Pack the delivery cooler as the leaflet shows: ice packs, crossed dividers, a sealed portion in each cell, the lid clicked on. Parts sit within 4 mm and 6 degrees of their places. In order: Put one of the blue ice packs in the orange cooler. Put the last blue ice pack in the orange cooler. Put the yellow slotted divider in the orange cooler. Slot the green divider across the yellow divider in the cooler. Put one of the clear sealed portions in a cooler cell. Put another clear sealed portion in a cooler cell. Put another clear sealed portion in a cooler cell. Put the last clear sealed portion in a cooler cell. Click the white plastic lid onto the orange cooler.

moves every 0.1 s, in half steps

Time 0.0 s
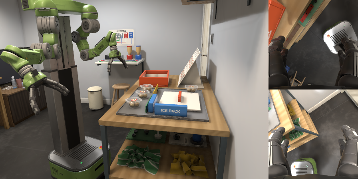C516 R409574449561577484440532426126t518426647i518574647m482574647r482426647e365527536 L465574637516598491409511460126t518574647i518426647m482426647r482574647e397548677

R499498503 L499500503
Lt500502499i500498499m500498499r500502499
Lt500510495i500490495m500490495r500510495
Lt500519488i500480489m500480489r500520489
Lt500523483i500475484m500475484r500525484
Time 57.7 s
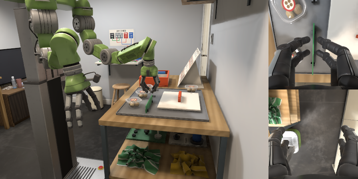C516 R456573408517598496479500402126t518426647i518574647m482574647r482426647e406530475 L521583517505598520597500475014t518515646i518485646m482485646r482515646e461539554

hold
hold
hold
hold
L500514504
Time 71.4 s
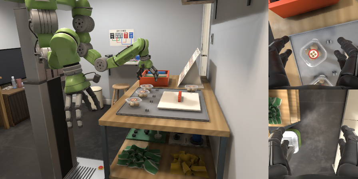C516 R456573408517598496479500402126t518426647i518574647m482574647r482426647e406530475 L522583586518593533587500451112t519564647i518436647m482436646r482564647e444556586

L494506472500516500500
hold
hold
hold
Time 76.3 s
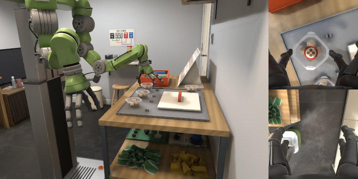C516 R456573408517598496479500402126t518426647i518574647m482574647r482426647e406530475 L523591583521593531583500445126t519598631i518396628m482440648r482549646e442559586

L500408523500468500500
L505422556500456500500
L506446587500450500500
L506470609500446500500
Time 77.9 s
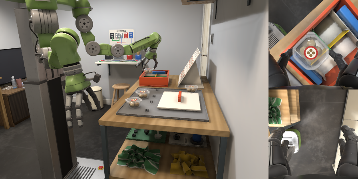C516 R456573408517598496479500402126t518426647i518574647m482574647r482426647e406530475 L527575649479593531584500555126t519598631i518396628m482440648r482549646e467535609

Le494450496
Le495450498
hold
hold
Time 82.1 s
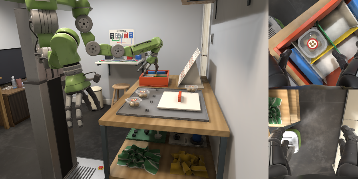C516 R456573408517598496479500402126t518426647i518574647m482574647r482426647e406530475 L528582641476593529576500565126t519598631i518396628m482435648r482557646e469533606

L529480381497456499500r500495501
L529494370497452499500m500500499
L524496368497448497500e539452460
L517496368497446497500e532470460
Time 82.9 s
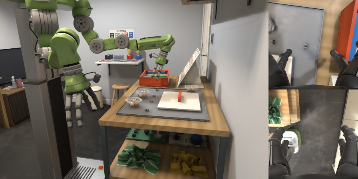C516 R456573408517598496479500402126t518426647i518574647m482574647r482426647e406529475 L536580590467594506516499599126t519598631i518396628m482436647r482553647e479519590

L480502369499438496500e484512461
L471504370499438496500e474520463
L464502373499438496500e463522464
L454504374499440496500
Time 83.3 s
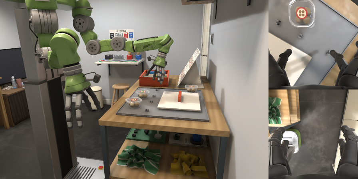C516 R456573408517598496479500402126t518426647i518574647m482574647r482426647e406529475 L531580559471595491467499594126t519598631i518396628m482436647r482553647e473522582

L446504377499442496500
L439506380499444498500
L435506381499444498500
L429508388499448498500
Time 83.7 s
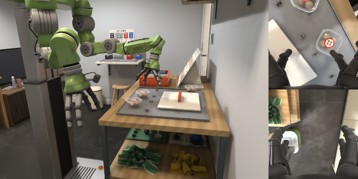C516 R456573408517598496479500402126t518426647i518574647m482574647r482426647e406529475 L519581533479596482432499573126t519598631i518396628m482436647r482553647e461525575

L422508392499452498500e437522479
L418508400499458498500e442522481
L422508409499464498500e449516483
L436506430500472500500e463510486
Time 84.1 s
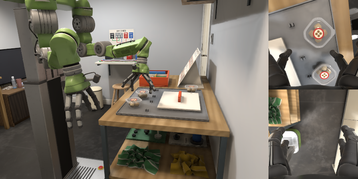C516 R456573408517598496479500402126t518426647i518574647m482574647r482426647e406530475 L503583511488597478413500549126t519598631i518396628m482436647r482553647e448529571

L454504451498482501500
L477502477498492501500
hold
hold
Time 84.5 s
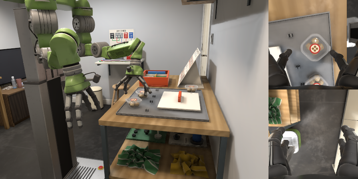C516 R456573408517598496479500402126t518426647i518574647m482574647r482426647e406530475 L497584504489597476409500541126t519598631i518396628m482436647r482553647e445530569

L499498503
hold
hold
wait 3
Lm500507500r500508500
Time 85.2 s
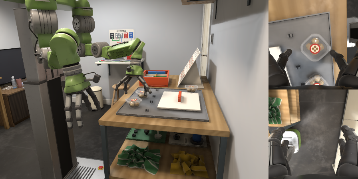C516 R456573408517598496479500402126t518426647i518574647m482574647r482426647e406530475 L497584504489597476409500541126t519598631i518396628m482436647r482553647e445530569

hold
Lm500507500r500507500
Lm500505500r500506500
Lr500506500
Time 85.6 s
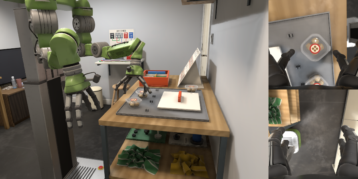C516 R456573408517598496479500402126t518426647i518574647m482574647r482426647e406530475 L497584504489597476409500541126t519598631i518396628m482444647r482562647e445530569

Lr500506500
Lr500506499
hold
hold
L500510504r500501500
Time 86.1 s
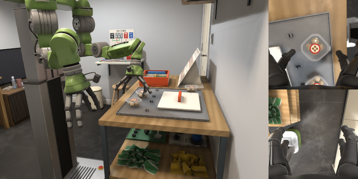C516 R456573408517598496479500402126t518426647i518574647m482574647r482426647e406530475 L497584504489597476409500541126t519598631i518396628m482445647r482569646e445530569

L500522504
L499534503
L499538503
L499534503
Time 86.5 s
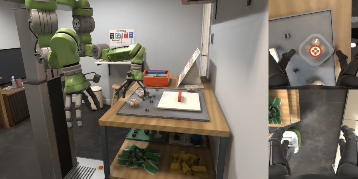C516 R456573408517598496479500402126t518426647i518574647m482574647r482426647e406530475 L497590504489597476409500541126t519598631i518396628m482446647r482569646e445532569

L499524503
L499512503
hold
hold
hold
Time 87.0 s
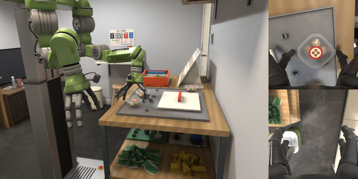C516 R456573408517598496479500402126t518426647i518574647m482574647r482426647e406530475 L497594505489597476409500541126t519598631i518396628m482446647r482569646e445534570

Lm500510500r500491502
Lr500487503
Lr500487502
Lm500506499r500488501
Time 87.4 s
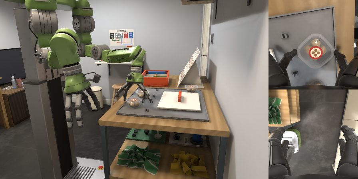C516 R456573408517598496479500402126t518426647i518574647m482574647r482426647e406530475 L497594505489597476409500541126t519598631i518396628m482451647r482562648e445534570

Lm500510499r500485502
Lm500514499r500482502
Lm500517499r500482502
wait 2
L499474503
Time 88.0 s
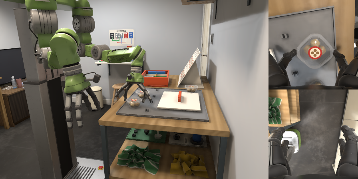C516 R456573408517598496479500402126t518426647i518574647m482574647r482426647e406530475 L497594505489597476409500541126t519598631i518396628m482451646r482560648e445534570

L500448506
L511422519500502500500
L525414538502506499500e518470504
L546428562500508500500e529476510
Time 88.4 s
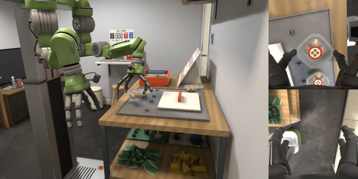C516 R456573408517598496479500402126t518426647i518574647m482574647r482426647e406530475 L500580508489597476410501543126t519598631i518396628m482451646r482560648e446528571

L564456581501510502500e538482516
L572478593501510502500e542484521
L573488599502510499500e542488523
L566492604502510499500e540490528
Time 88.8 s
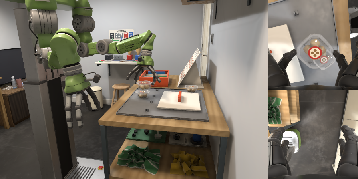C516 R456573408517598496479500402126t518426647i518574647m482574647r482426647e406530475 L514574526487596477413500549126t519598631i518396628m482451646r482560648e454525575

L560492606502510499500e539488530
L553492608500512500500e536486534
L547494611500512500500e532488535
L542494615501512497500
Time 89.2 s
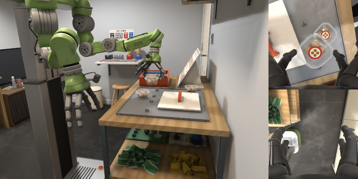C516 R456573408517598496479500402126t518426647i518574647m482574647r482426647e406529475 L526573548485596478417500557126t519598631i518396628m482451646r482560648e461523582

L538496616502512499500
L533494618502512499500
L526496616502512499500
L516496620501512497500
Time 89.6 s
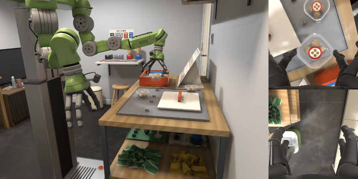C516 R456573408517598496479500402126t518426647i518574647m482574647r482426647e406529475 L533572573483596480423500564126t519598631i518396628m482451646r482560648e467520591

L510496620502512499500
L506496621502512499500
L502498621502512499500e517500547
L495498621502512499500e513502548
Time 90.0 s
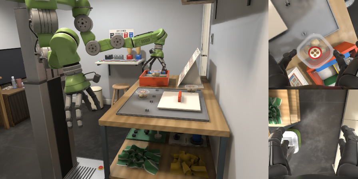C516 R456573408517598496479500402126t518426647i518574647m482574647r482426647e406530475 L535572598482596481429500570126t519598631i518396628m482451646r482560648e470519601

Re501500497 L490498619502512499500e512502549
L484498619502512499500e507498549
L480500618502512499500e505500549
Re502502499 L478500619502512499500e504502552
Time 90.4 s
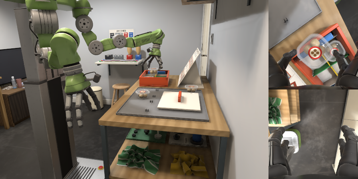C516 R456573408517598496479500402126t518426647i518574647m482574647r482426647e406530475 L533572623480596483435500576126t519598631i518396628m482451646r482560648e471519612

L476498620502510499500e505496554
L475500618502510499500e505492554
L474504616502508499500
L482506613502508499500
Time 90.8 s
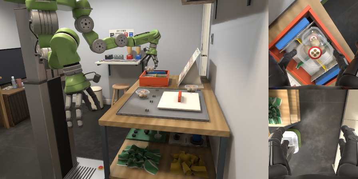C516 R456573408517598496479500402126t518426647i518574647m482574647r482426647e406530475 L529572645479596484441501581126t519598631i518396628m482451646r482560648e472518623

L492508605502508499500
L508514580502506499500
L519514553
L517508524
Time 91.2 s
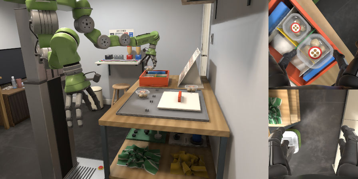C516 R456573408517598496479500402126t518426647i518574647m482574647r482426647e406530474 L529575666478596484445501583126t519598631i518396628m482451646r482560648e478517634

hold
hold
hold
hold
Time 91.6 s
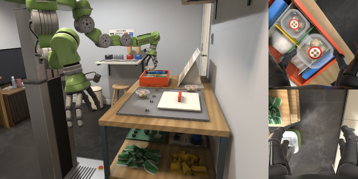C516 R456573408517598496479500402126t518426647i518574647m482574647r482426647e406530475 L530576667478597485445500583126t519598631i518396628m482451646r482560648e478517634

hold
L499498498
L499498496
hold
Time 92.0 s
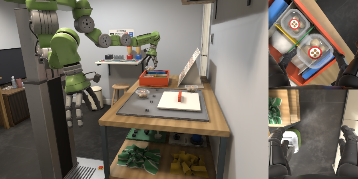C516 R456573408517598496479500402126t518426647i518574647m482574647r482426647e406530475 L530576667478597485444500583126t519598631i518396628m482451646r482560648e478517634

hold
hold
hold
L496510500500502500500
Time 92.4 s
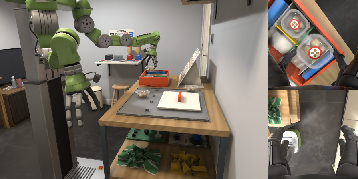C516 R456573408517598496479500402126t518426647i518574647m482574647r482426647e406530475 L530576666479597485445500583126t519598631i518396628m482451646r482560648e478518634

L495526498501504502500
L495540498
L497546499
L496550500
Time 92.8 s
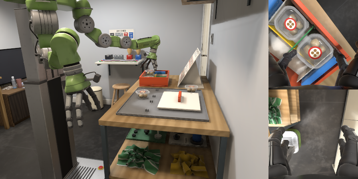C516 R456573408517598496479500402126t518426647i518574647m482574647r482426647e406530475 L530584666477596486446499584126t519598631i518396628m482451646r482560648e479522634

L496548500501500497500
L497540499
L497528499
L497512499
